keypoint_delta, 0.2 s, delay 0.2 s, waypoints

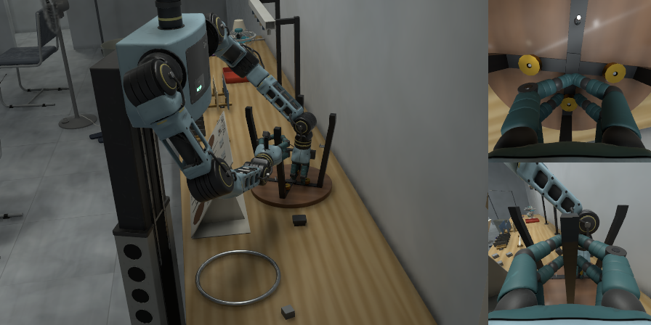R 69 775 1641, 35 0 94, 94 0 -35, 12, tips 18 -14 129, 19 15 130, -19 15 129, -19 -14 129. L 147 984 1767, -10 99 2, 26 1 97, 0, tips 19 7 125, 19 -2 123, -19 -16 129, -19 14 129. Base. Camera 1025, -2 46 89, 100 5 0

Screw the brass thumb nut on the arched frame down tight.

R499501500513500495490500504t500533479i500452446m500452447r500548451 L506498502521501506501501518t500508503i500492503m500511496r500491496 B500500500
